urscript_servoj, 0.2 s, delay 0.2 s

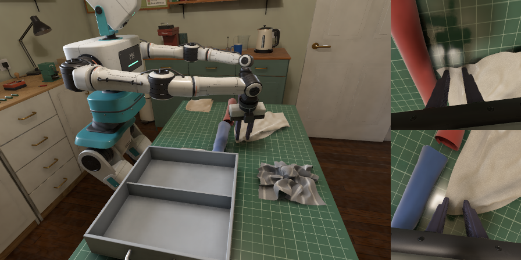R joints 85 6 -91 26 -75 83 -85, 633 -105 16, -5 27 -96, 98 21 0, 33. L joints 85 10 -92 30 105 -80 -75, 643 125 16, -1 -28 -96, 100 -3 0, 28. Torso joints 296. Base. Camera 589 -904 508, -17 85 -50, 98 17 -5
servoj([1.4794, 0.1093, -1.5814, 0.4456, -1.3120, 1.4450, -1.4763]) # right
rq_move(189) # right
servoj([1.4856, 0.1799, -1.6042, 0.5204, 1.8408, -1.3943, -1.3005]) # left
rq_move(199) # left
set_torso([0.296])
set_base([0.000, 0.000, 0.0000])

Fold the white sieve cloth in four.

servoj([1.4761, 0.1298, -1.5856, 0.4898, -1.3151, 1.4408, -1.4522]) # right
rq_move(202) # right
servoj([1.4848, 0.2008, -1.6051, 0.5629, 1.8370, -1.3876, -1.2803]) # left
rq_move(213) # left
